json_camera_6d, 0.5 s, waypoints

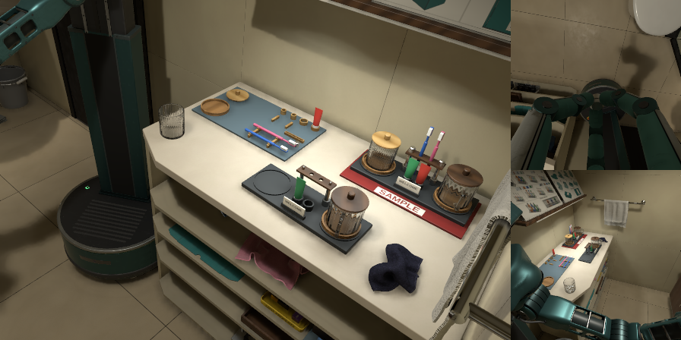R -825 -100 986, -7 77 64, -49 -58 65, 11, tips 0 -12 151, 12 7 152, -13 7 151. Base. Camera 821, 8 -77 -63
{"arm": {"position": [-0.825, -0.100, 0.986], "rotation": [-0.867, 0.265, -0.422, -0.493, -0.582, 0.647], "gripper": 0.011, "thumb": [0.000, -0.012, 0.151], "index": [0.012, 0.007, 0.152], "middle": [-0.013, 0.007, 0.151]}, "base": [0.000, 0.000, 0.000]}

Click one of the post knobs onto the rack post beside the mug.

{"arm": {"position": [-0.825, -0.100, 0.986], "rotation": [-0.867, 0.264, -0.423, -0.493, -0.582, 0.647], "gripper": 0.023, "thumb": [0.000, 0.012, 0.135], "index": [-0.023, -0.010, 0.124], "middle": [0.021, -0.010, 0.124]}, "base": [0.000, 0.000, -0.284]}
